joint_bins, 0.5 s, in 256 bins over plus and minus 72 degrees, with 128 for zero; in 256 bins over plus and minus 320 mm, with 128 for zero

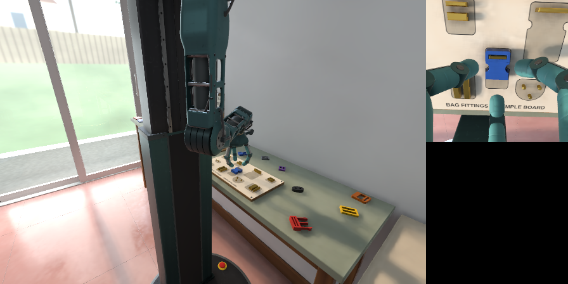R joints -116 -9 105 24 -61 137, -94 271 64, -1 8 -100, 89 -46 -4, 46, tips 0 -32 152, 27 15 152, -27 16 152. Torso joints 786. Base. Camera 477 -273 463, -76 54 -36, 58 81 0

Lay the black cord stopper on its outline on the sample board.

153 123 131 153 131 85 74 128 129 128 127 128 128 128 128 128 128 128 128 128
